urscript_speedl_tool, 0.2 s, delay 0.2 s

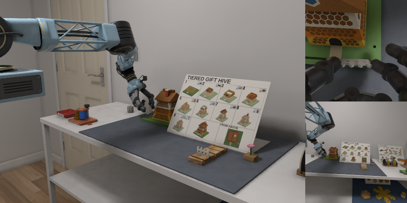R -37 370 1536, 46 81 -36, -67 6 -74, 48, tips 0 -37 175, 30 56 178, 0 34 178, -30 -25 119. Camera 443, 0 22 98, 100 2 0

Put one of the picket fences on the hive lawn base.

speedl(in_tool([0.000, 0.000, 0.000, 0.00, 0.00, 0.00]), a=5)
rq_move(199)
set_thumb([0.000, 0.000, 0.000])
set_index([0.000, 0.000, 0.000])
set_middle([0.000, 0.000, 0.000])
set_ring([0.000, 0.000, 0.000])
